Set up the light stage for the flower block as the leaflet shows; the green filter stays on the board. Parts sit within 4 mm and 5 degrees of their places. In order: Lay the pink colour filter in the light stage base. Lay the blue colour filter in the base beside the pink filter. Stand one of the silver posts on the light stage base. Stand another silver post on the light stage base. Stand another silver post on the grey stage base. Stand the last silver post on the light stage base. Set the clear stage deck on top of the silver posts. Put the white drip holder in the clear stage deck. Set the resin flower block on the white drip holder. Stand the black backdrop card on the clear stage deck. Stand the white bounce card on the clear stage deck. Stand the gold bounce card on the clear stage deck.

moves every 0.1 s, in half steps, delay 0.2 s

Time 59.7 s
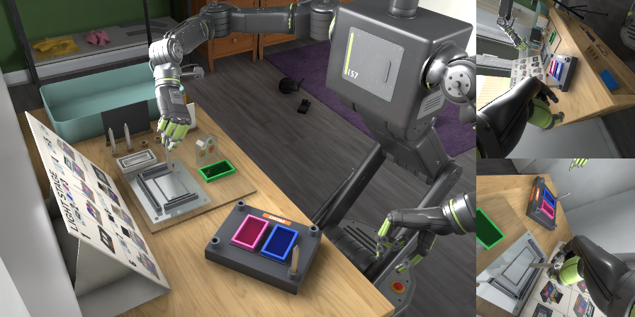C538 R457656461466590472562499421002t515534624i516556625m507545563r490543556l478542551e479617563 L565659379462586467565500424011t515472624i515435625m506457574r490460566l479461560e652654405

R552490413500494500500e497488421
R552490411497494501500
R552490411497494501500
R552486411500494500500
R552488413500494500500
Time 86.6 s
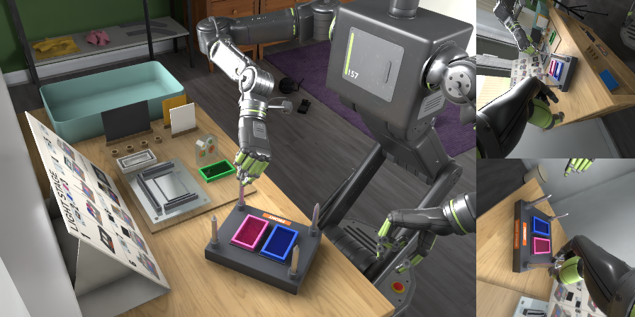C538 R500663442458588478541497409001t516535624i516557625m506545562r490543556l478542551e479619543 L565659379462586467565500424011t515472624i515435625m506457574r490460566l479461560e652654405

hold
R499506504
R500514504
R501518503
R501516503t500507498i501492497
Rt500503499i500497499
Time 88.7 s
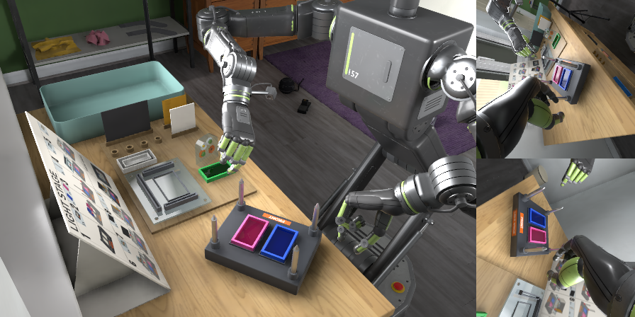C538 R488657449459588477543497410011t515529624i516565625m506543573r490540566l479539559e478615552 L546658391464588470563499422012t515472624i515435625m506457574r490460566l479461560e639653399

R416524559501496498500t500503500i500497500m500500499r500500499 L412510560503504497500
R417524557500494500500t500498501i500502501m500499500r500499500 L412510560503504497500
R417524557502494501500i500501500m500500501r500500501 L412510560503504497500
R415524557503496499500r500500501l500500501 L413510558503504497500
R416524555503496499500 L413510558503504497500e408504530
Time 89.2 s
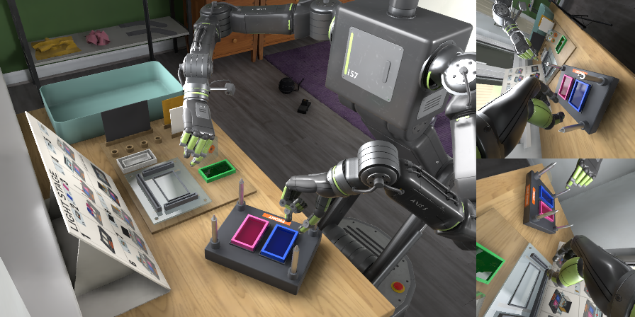C538 R465664464461589476547497412010t515529624i516565625m506543573r490540565l479539559e480617568 L522661407467591474560499420012t515472624i515435625m506457574r490460566l479461560e615657399

R418526556502494501500 L413510558505504498500e411502536
R426530552500494500500 L414510559505504498500
R440536543500496500500 L415510557503504497500
R470540522 L415510557503504497500
R493534506 L415510557503504497500
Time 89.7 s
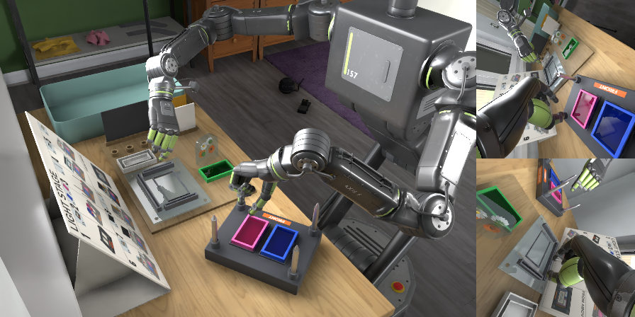C538 R443672478463589475551497414012t515528624i515566625m506543574r490540566l478539560e482621574 L498665423470593478557499418012t515472624i515435625m506457574r490460566l479461560e590657407

R502518501 L415510557503504497500
R503502499 L413510558503504497500
L415510557505504498500
Ri500499500 L417514557505504498500e430450552
L420520556503504499500e437438546
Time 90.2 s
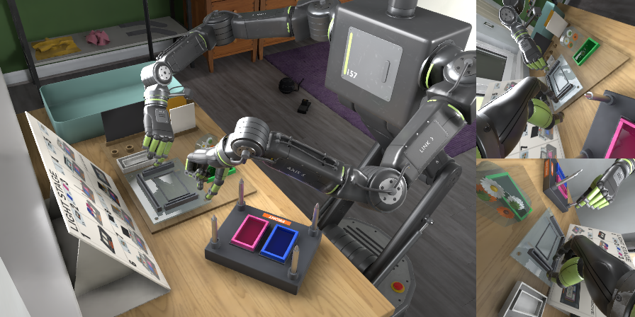C538 R440678480463589475551498414012t515528624i515567625m506543574r490540566l478539560e483625574 L474668438474595482554499416012t515472624i515435625m506457574r490460566l479461560e569650419

L432526546503504499500e449436542
L464534525e471464525
L491532505e493492508
L503520497
hold
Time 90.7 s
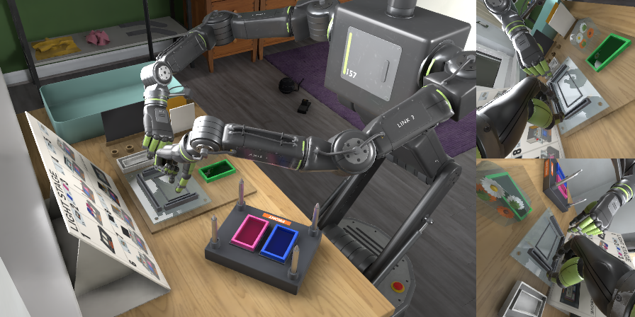C538 R440679480463589475551498414012t515527624i516566625m506543574r490540566l478539560e483625574 L458676449476596484551499414012t515472624i515435625m506457574r490460566l479461560e554636430

hold
hold
hold
hold
R505498498 L506496496
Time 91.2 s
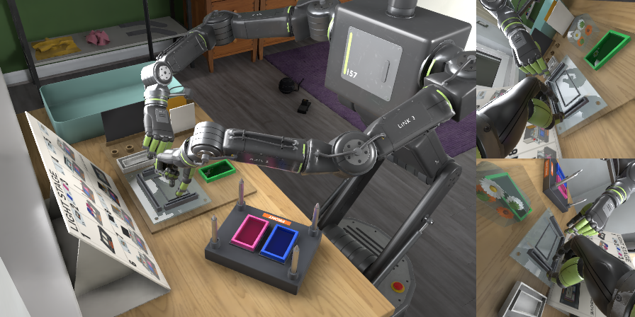C538 R440678480463589475551498414012t515527624i516566625m506543574r490540566l478539560e483625574 L458677449475596485551500414012t515472624i515435625m506457574r490460566l479461560e554637430

hold
hold
hold
R505510498t500502500i500499500 L503510497499500502500t500498500i500501500e499498497
R506526496502500501500t501509498i501492498m500500498r500500498l501500499 L505524493497500501500t501492498i501508498m500500498r500500499l500500499e502498494
R504532495t500505499i500496499m500500499r500500499 L506530491t500496499i500504499m500500499e501498496
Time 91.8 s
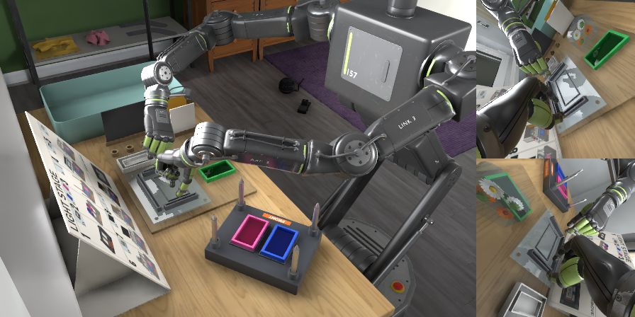C538 R440679480462589475551498414012t515527624i516566625m506543574r490540566l478539560e483625574 L458677449475596485551500414012t515472624i515435625m506457574r490460566l479461560e555637430

R503528497t501510497i501491497m500500497r500500498l500500498 L503528497499502502500t501490498i501509498m500500498r500499498l500500498e498498499
R502514501500500500500t499501501i499500501m500500501r500500501l500500501 L503526499t500500501i500500501m500500501r500500501l500500501e499500504
R504504501t500495501 L504522501500500500500t500500501r500500501e498500506
Rt501502500i500499500r500500501l500500501 L504514501t499506502i499500502
Rt502517494i503485494m500500498r500500498l500500497 Li500502501
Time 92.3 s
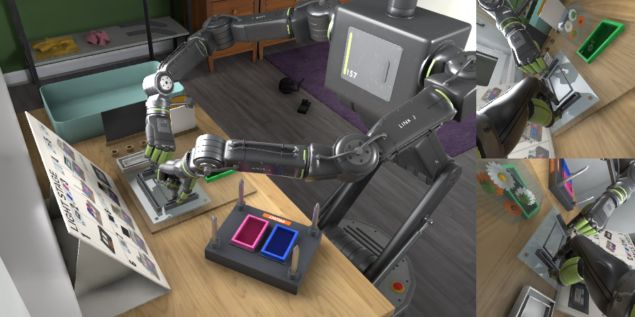C538 R441685479462589476551498414001t515535623i516559624m506543572r490540565l479539559e483628572 L458685447474595484551499414000t516464623i516442624m506457573r490460565l478461558e555637428

Rt503528489i505476489m500500497r500500497l501500497 Li500505500
Ri504478490m500500497r500500497 Li501505500
Rm500500497r500500497l501501498 Li501506500
Rm500500497r500500497l501500498 L505500498t501496499i501504499
Rm500500497r500500497l500500498 Lt501485496i502512495m500500499r500500499l501500498
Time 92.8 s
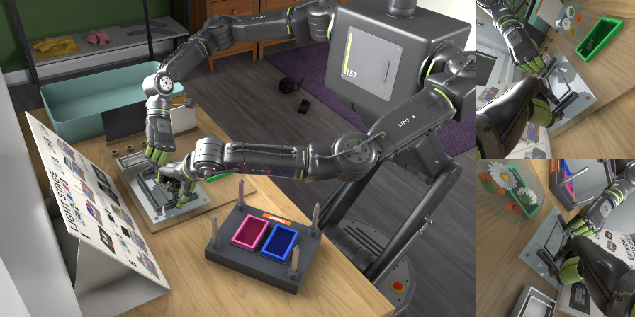C538 R441686479463590476551498414000t516537623i516557624m507543571r490540563l479539557e483628572 L458687448474595484551499414004t515469625i516444626m506457574r490460566l478461560e555637429

Rm500500497r500500497l500500498 Lt503475491i504522489m500500497r500500497
Lt503470488i505526485l501500497
Rm500500497r500501497l500501498 Lm500500497r500500497
Lt504469488i506528485m500500497r500500497l501500497
Rt502523490m500500497l500501498 Lt503470488m500500497r500500497
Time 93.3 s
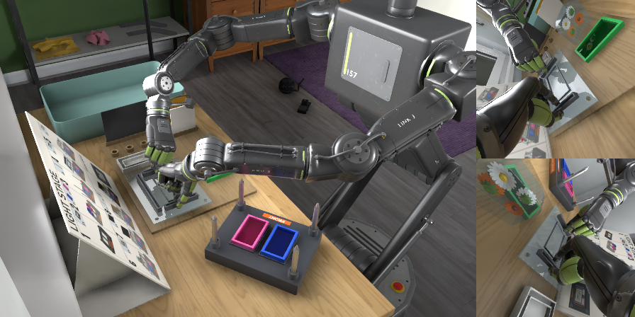C538 R441686479463590476551498414000t516537623i516557624m507544567r490540559l479540554e483628572 L458687448474595484551499414000t515467624i516447626m506457571r490460564l479461558e555637429

Lm500500497r500500497l500500498
Rm500501498r500501499l500501499 Lm500500497r500500497l500500498
hold
R502492501 L504496500m500500497r500499498l500499498
R502476501r499502499 L504478501
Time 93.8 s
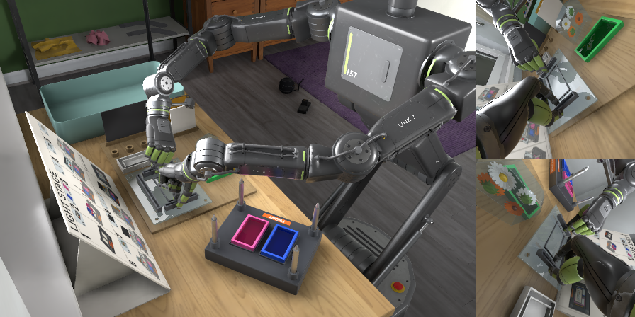C538 R441686479463590476551498414000t516537623i516557624m507544563r490541557l478542551e483628572 L458687447474595484551499414000t515466624i516446626m506456566r490460559l479461554e555637428

R503454499e495476502 L504456500t503475490i505526488m500499498e498470484
R506430496 L507428498t503473489i505528486m500499498r499499499l500499499e499448470
R509412493500498500500 L512414496t503471488i506529485e502448468
R518408488500496500500 L522408489500496500500r500499499l500499499e512458464
R523410479500494500500 L533410483500494500500r500499499l500499499e519464458
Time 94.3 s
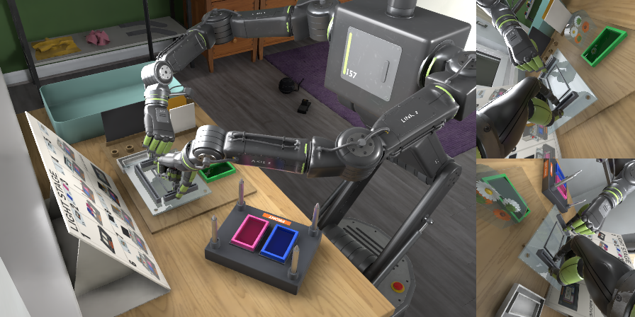C538 R441675479463590476552498414000t515537623i516557624m507545563r490543556l478542551e482623573 L459677447474595484551499414000t515466624i517446626m506455563r490459557l478459552e556632424

R534420468500490500500 L544420475500490500500e531468448
R542428459500486500500 L556430466500488500500e543476442
R552442450500484500500 L569444461500486500500e551492441
R559454444500484500500 L578454456500484500500e560500442
R562470441500482500500 L582472455500482500500
